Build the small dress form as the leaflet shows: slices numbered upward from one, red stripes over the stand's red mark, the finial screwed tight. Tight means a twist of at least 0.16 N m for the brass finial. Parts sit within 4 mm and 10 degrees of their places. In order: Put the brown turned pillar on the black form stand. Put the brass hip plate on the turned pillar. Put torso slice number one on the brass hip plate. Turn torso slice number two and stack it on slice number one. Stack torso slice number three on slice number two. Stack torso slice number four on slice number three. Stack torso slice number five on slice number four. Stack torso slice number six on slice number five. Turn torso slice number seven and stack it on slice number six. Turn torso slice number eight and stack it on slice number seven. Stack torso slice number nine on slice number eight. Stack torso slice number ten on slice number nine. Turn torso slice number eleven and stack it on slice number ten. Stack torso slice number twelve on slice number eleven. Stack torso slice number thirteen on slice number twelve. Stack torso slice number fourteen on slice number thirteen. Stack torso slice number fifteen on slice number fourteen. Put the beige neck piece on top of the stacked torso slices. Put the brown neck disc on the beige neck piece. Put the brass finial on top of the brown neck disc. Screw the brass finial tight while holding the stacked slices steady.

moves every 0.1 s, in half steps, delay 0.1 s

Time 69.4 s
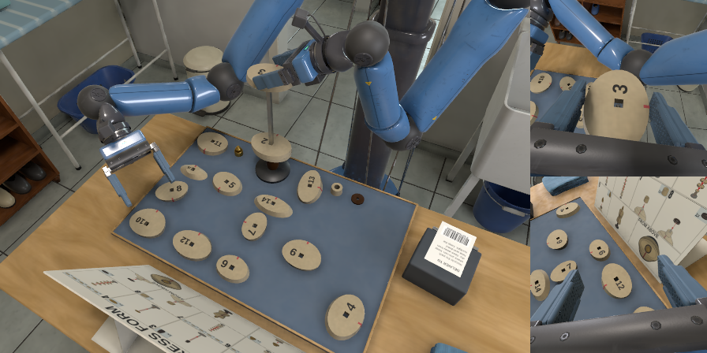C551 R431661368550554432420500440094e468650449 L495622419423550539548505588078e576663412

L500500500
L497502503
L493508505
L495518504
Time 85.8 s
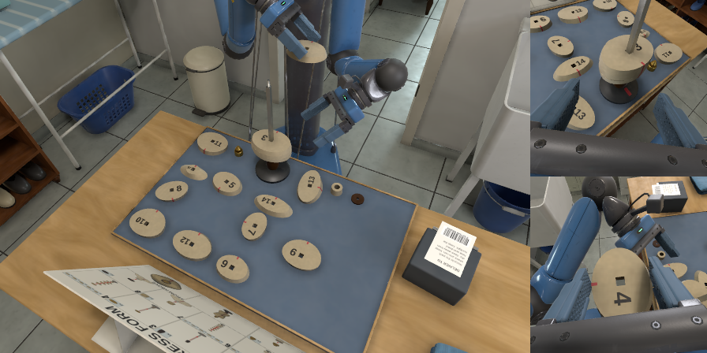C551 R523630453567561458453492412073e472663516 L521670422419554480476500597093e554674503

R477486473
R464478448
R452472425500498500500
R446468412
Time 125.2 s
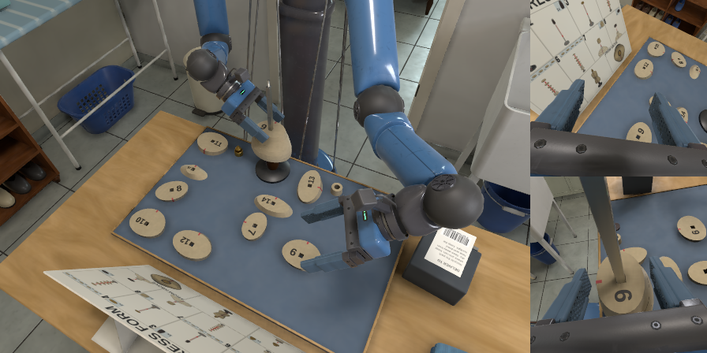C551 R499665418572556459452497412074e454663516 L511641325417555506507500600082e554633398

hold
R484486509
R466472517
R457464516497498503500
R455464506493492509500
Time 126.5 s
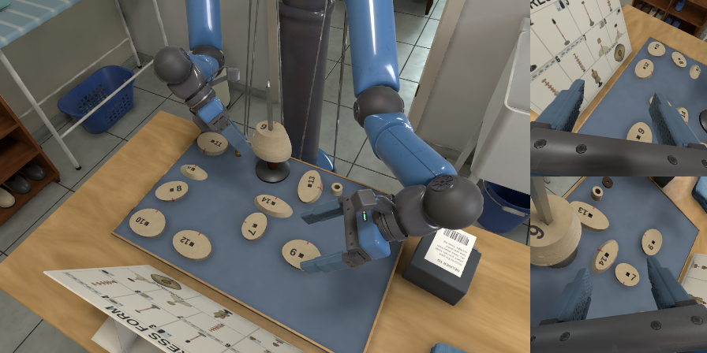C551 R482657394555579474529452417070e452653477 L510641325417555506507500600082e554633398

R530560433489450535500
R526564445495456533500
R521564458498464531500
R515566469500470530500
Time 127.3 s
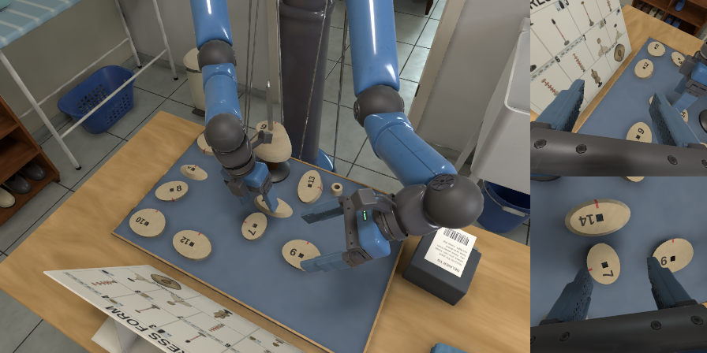C551 R489684373520598496588480456069e464636454 L511641325417555506507500600082e554633398

R476548495505498526500
R481534497503500518500
R488518498
R496504500500502504500
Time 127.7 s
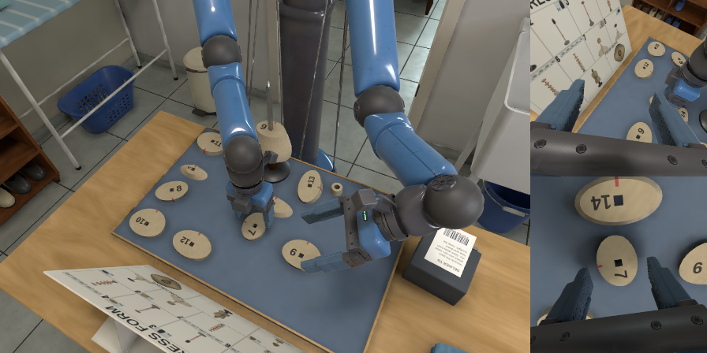C551 R485694371501600501591499459069e468630449 L511641325417555506507500600082e554633398

hold
hold
R502522499
R504542498
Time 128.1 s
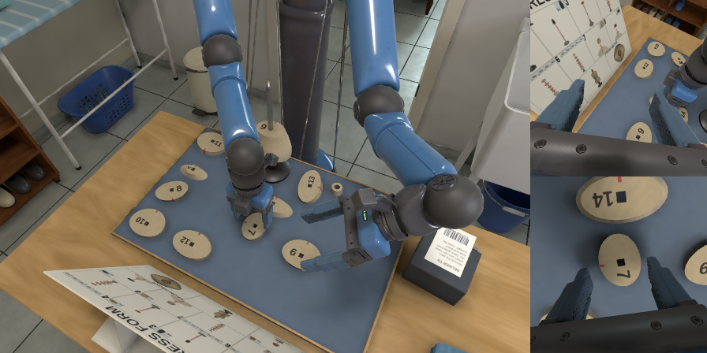C551 R484695371499600501591501458069e468630449 L511641325417555506507500600082e554633398

R502544499
R500534500
R500520500
hold
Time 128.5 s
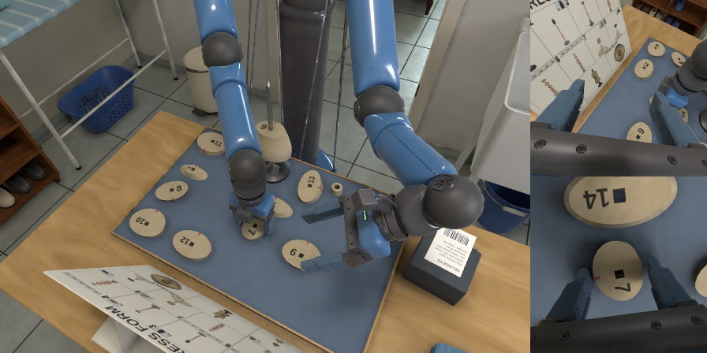C551 R484704371499600501591501458069e469627447 L511641325417555506507500600082e554633398

hold
R501498502499500498482
hold
hold
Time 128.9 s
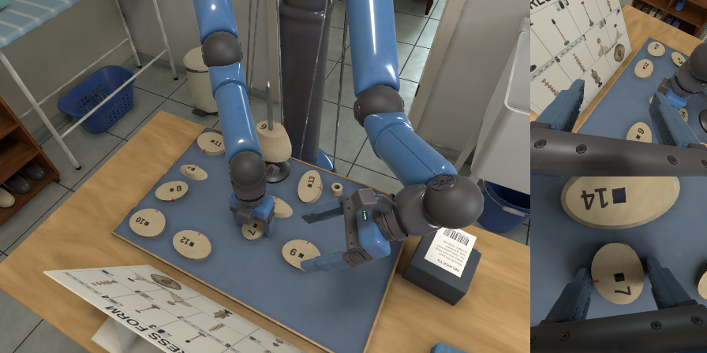C551 R485705371500600501591500458069e469627447 L511641325417555506507500600082e554633398

hold
hold
hold
hold
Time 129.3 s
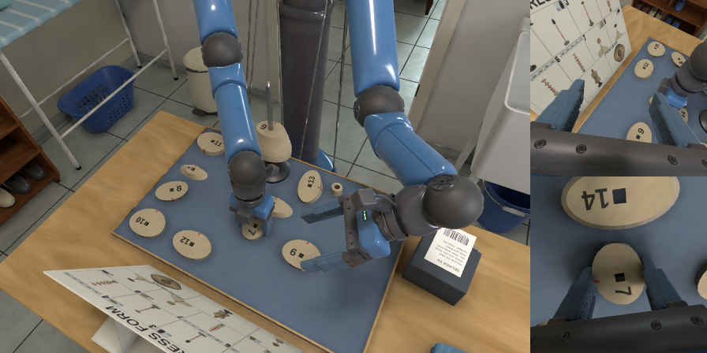C551 R485705371500600501591500458058e469627447 L511641325417555506507500600082e554633398

R500500500500500500492
hold
hold
R500494500
R500490500500506500500
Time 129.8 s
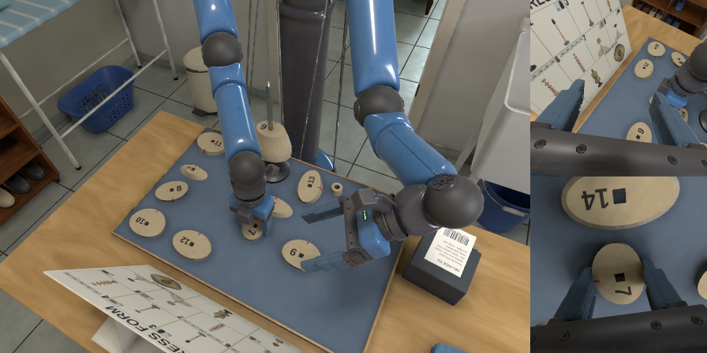C551 R485704371500600501591500458058e469627447 L511641325417555506507500600082e554633398

R500492500500536500500
R500496500500570500500
R500498500501584502500
R500498500501586502500
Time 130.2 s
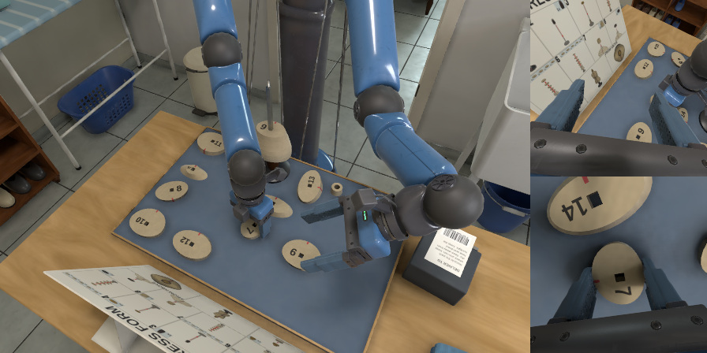C551 R484703371500600501571500429058e469628447 L511641325417555506507500600082e554633398

R500498500498586501500
R500500500498586501500
R500500500500586500500
R500498500500586500500
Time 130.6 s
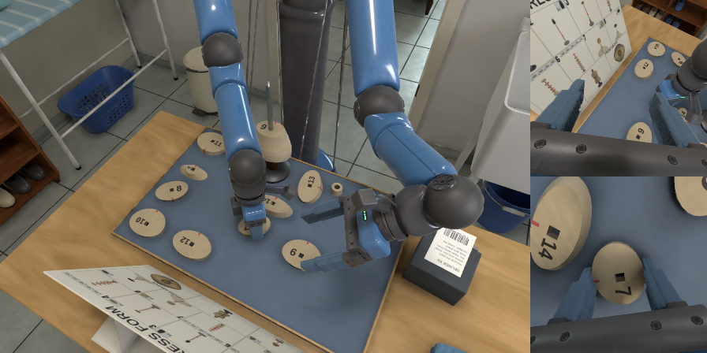C551 R484703371500600501513501401058e469628447 L511641325417555506507500600082e554633398

R500500500500586500500
R500500500500580500500
R500504500498550501500
R499510503500518500510
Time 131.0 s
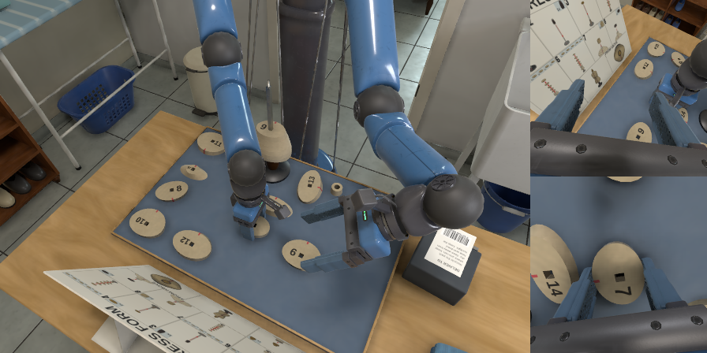C551 R484703371500600501454501411058e469627447 L511641325417555506507500600082e554633398

R501508502500502500507
hold
R500500500
hold
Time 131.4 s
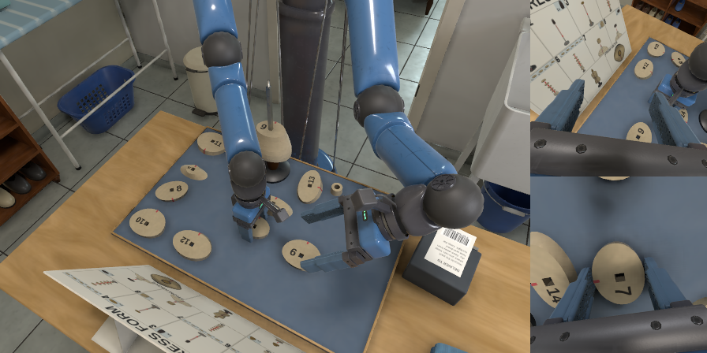C551 R485705371500600500452500413067e469627447 L511641325417555506507500600082e554633398

hold
hold
R500498500497500493500
R502496499492500486500
R502496499489500479500
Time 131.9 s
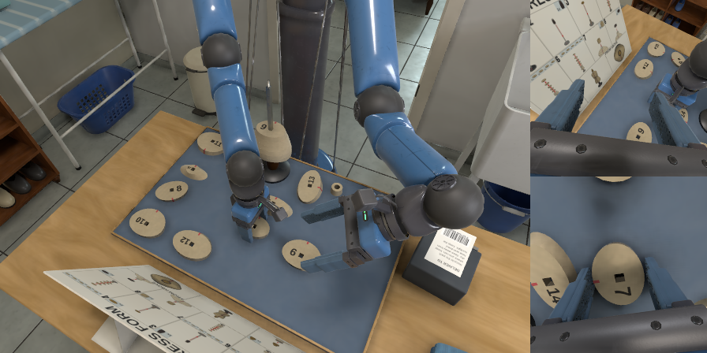C551 R485704371504600499452500413065e468628448 L511641325417555506507500600082e554633398

R502496499486500473500
R502496499484500472500
R504494498483500470500
R504494498482500469500
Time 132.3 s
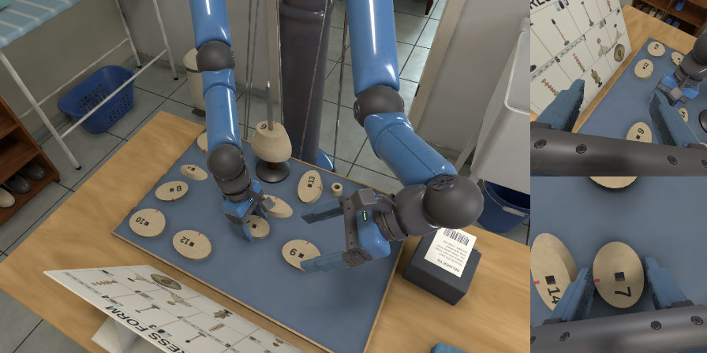C551 R485703370523597487452500412065e463638456 L510641325417555506507500600082e554633398

R503494501484500468500
R502496499485500470500
R501496497482500469500
R502496499482500469500
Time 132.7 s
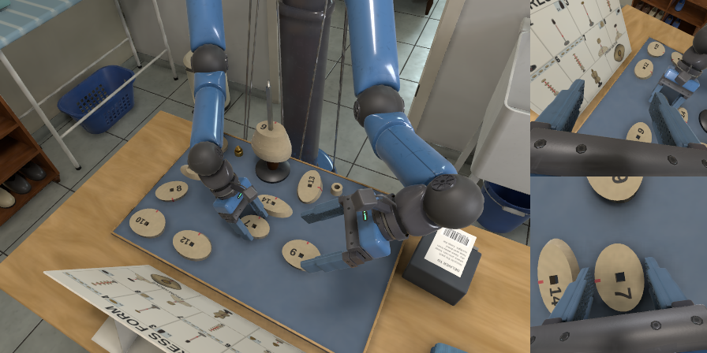C551 R486702370545586476452500412065e457644463 L511641325417555506507500600082e554633398

R501496502483500470500
R503496501483500470500
R502496499484500468500
R500498500484500468500
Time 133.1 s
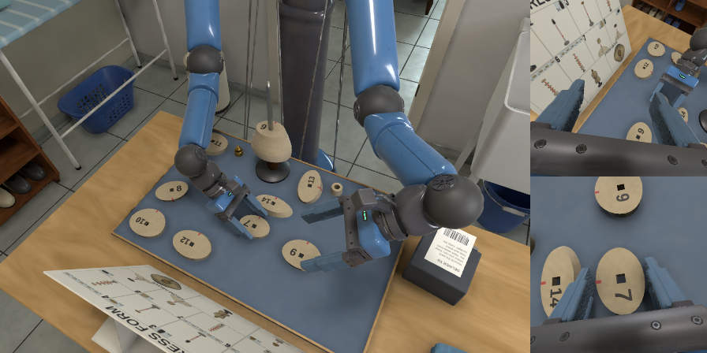C551 R486701370563570466452500412065e453648469 L511641325417555506507500600082e554633398

R500498500483500470500
R500500500488500477500
R500502500492502486487
R500500500495500493500
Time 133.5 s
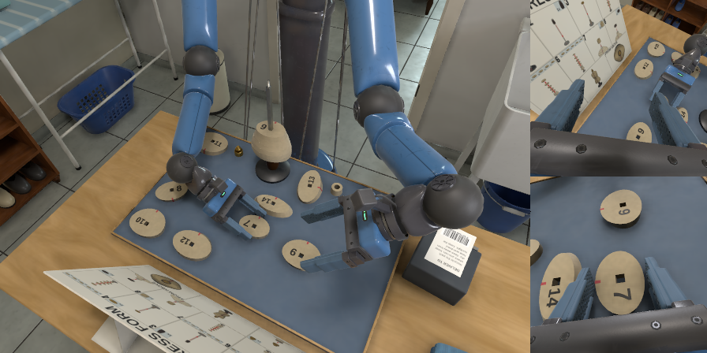C551 R486701370575552459452501412065e450649471 L510641325417555506507500600082e554633398

R501500502
hold
hold
hold
R500500500500502500492
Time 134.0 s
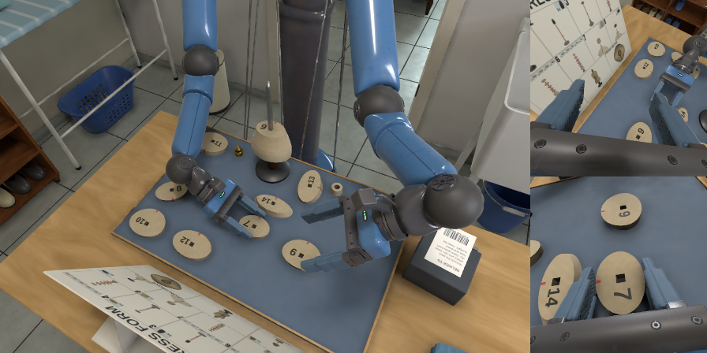C551 R486701370576550458452500412058e449649471 L511641325417555506507500600082e554633398

hold
R501500502500500500500
hold
hold
R501480502
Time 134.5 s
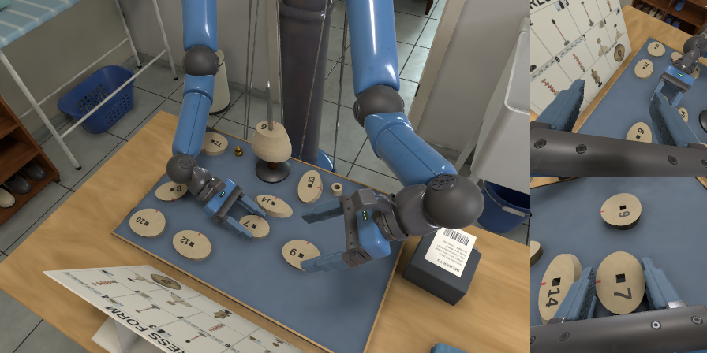C551 R486701370576550458451500413058e450650471 L511641325417555506507500600082e554633398

R502456506502500499500
R509430516504498498500
R514410527506496498500
R515400529506496498500
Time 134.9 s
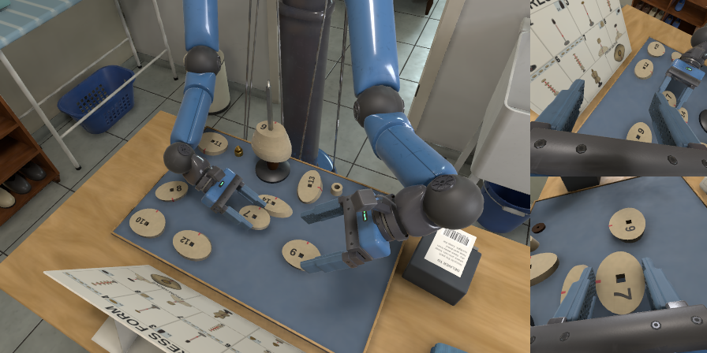C551 R487690372576551460452502412058e450652474 L511641325417555506507500600082e554633398

R516396526
R517394523500498496500
R514394522498500496500
R514394527497500497500
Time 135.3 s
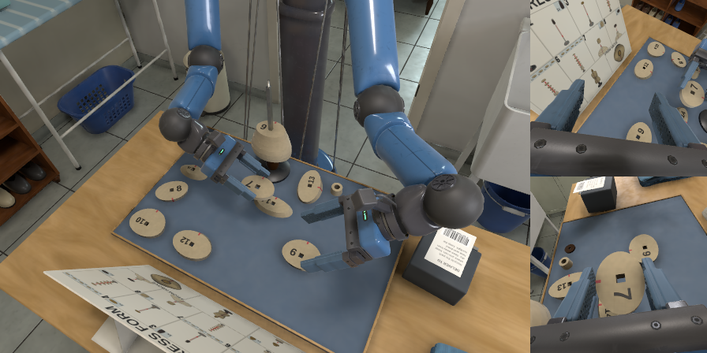C551 R490667378577550461453504412058e451654479 L511641325417555506507500600082e554633398

R514396531497500497500
R514398537495500498500
R514400542495498498500
R513406551495498498500
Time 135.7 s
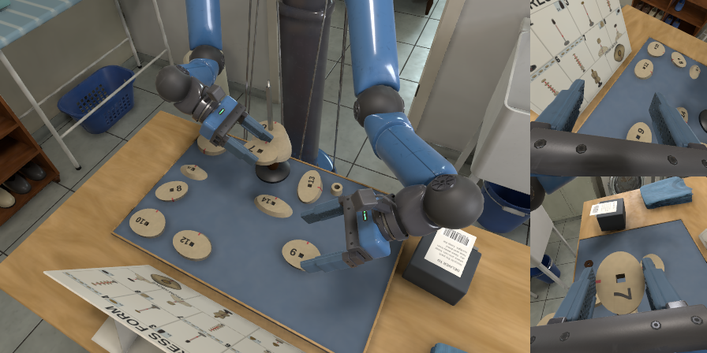C551 R493645385577548459452502412058e452654480 L511641325417555506507500600082e554633398

R513410560
R513420571498500501500
R513432580498500501500
R511450591501500502500
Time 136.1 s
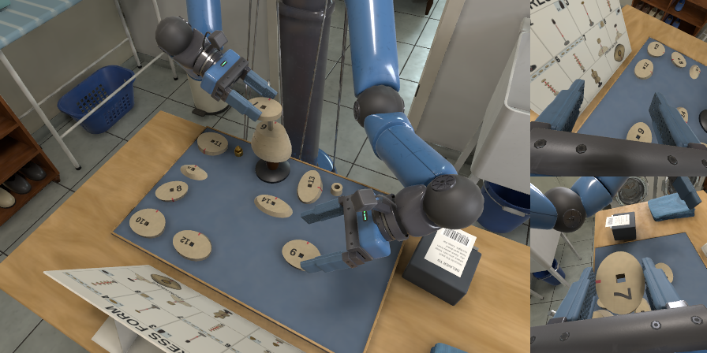C551 R496626399577547457452500412058e453655481 L511641325417555506507500600082e554633398

R508470595503500503500
R506494574504498505500
R503512547
R501512523503498501500
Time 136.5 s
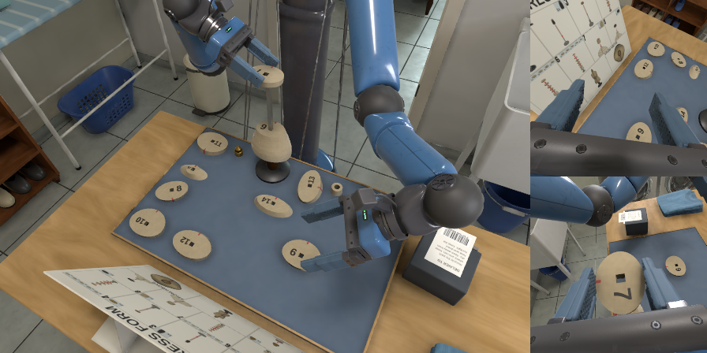C551 R497621417576550458452500412058e454657487 L511641326417555506507500600082e554633398

hold
hold
hold
R504504498
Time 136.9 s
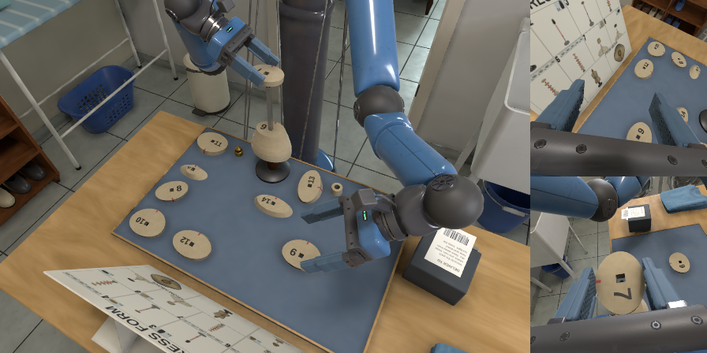C551 R498623418576550459452500412058e454658489 L511641325417555506507500600082e554633398

R506508498
R504516498
R502526499
R501530502498502501500
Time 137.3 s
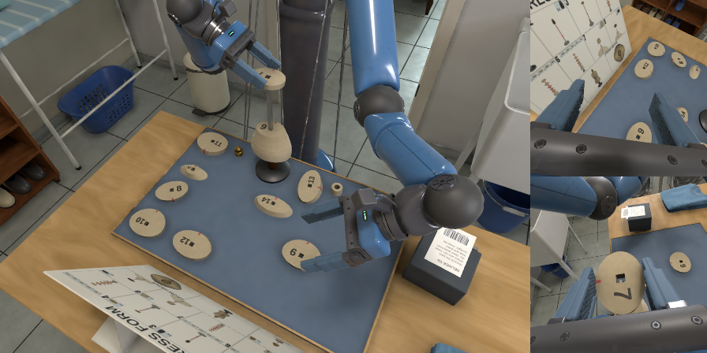C551 R498625418576550459452500412058e454659491 L511641325417555506507500600082e554633398

R501534502
R501552502500500500500
R500572500
R498588501
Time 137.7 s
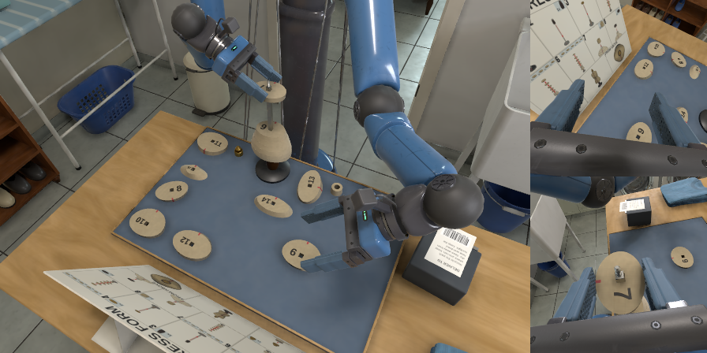C551 R499636418576550458452500412058e454661499 L511641325417555506507500600082e554633398

R498598501
R498590501
R499574503
R501552502
